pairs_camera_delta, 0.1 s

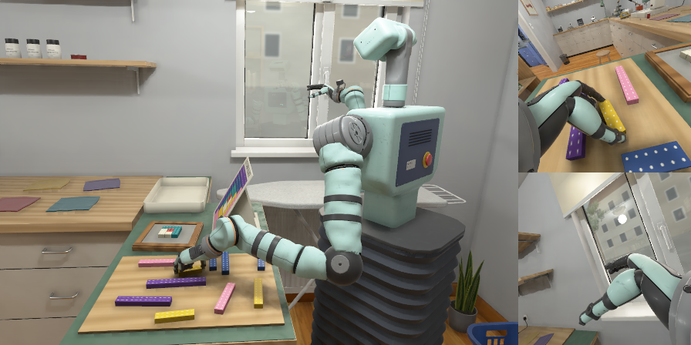R 221 -354 1491, -97 13 18, 6 -61 79, 81, tips 13 -10 103, 18 89 104, 3 90 105. L -200 275 972, -19 71 68, 94 -8 34, 42, tips 13 -1 105, 12 -75 106, 5 -36 58. Base. Camera 551, 2 -96 -27

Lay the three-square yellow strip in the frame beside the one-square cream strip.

R: position x=+0 y=+0 z=+0 | L: position x=-1 y=-4 z=+0 grip=-15 thumb thumb_x=+0 thumb_y=-15 thumb_z=+1 index index_x=+1 index_y=+14 index_z=+0 middle middle_x=+0 middle_y=+0 middle_z=-2
